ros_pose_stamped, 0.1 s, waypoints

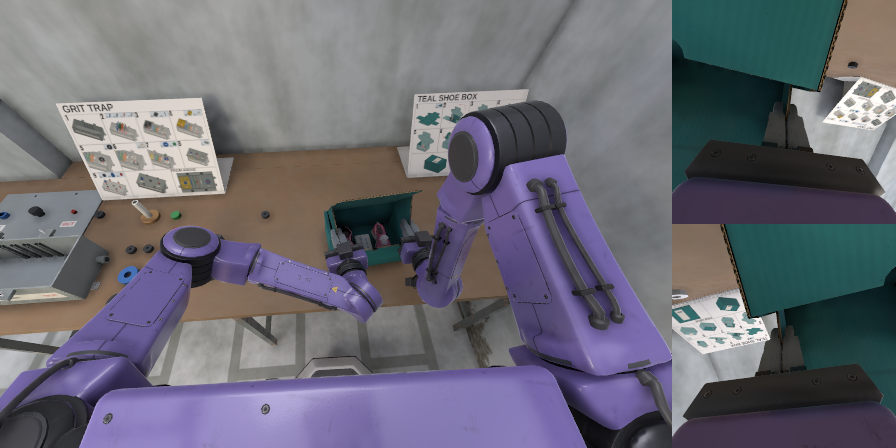R 496 -221 957, 96 7 -29, -6 100 5, 6. L 470 -24 959, 94 18 -29, -21 98 -5, 6. Base. Head -3 56. Camera 121 -4 1536, 56 -3 -83, -5 -100 0
right_pose: {position: {x: 0.4956, y: -0.2214, z: 0.9572}, orientation: {x: -0.009, y: 0.802, z: 0.039, w: 0.597}}
right_gripper: {position: 0.0063}
left_pose: {position: {x: 0.4700, y: -0.0236, z: 0.9594}, orientation: {x: -0.098, y: 0.798, z: 0.041, w: 0.594}}
left_gripper: {position: 0.0063}
base: {forward: 0.0000, left: 0.0000, turn_left: 0.000}
head: {pan: -0.049, tilt: 0.981}

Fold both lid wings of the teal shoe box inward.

right_pose: {position: {x: 0.4961, y: -0.2205, z: 0.9579}, orientation: {x: -0.008, y: 0.807, z: 0.036, w: 0.590}}
right_gripper: {position: 0.0000}
left_pose: {position: {x: 0.4691, y: -0.0236, z: 0.9592}, orientation: {x: -0.097, y: 0.800, z: 0.041, w: 0.591}}
left_gripper: {position: 0.0163}
base: {forward: 0.0000, left: 0.0000, turn_left: 0.001}
head: {pan: -0.054, tilt: 0.969}
